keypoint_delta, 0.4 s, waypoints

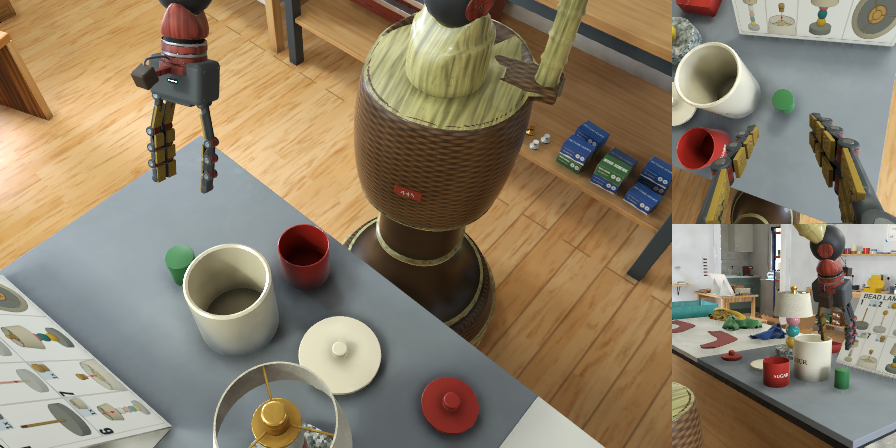R -241 692 603, -12 89 -44, -90 9 42, 68. Camera 867, -1 81 59, 100 1 0

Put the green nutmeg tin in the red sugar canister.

R465559360533534615524519594
